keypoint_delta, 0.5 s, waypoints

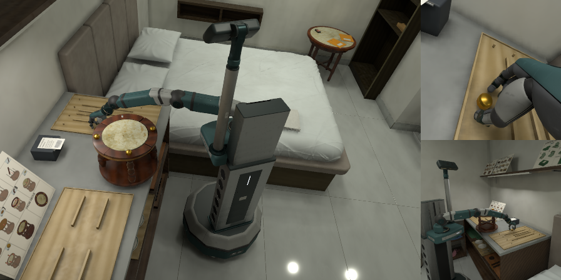R -531 1243 1261, -8 98 -19, -92 0 39, 26, tips 15 19 124, 15 75 126, 6 44 74. Base. Camera 2048, 8 71 70, 99 -11 0

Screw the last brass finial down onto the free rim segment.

R500501500494500503508500497t500505500i500493500m500500501 B500500500
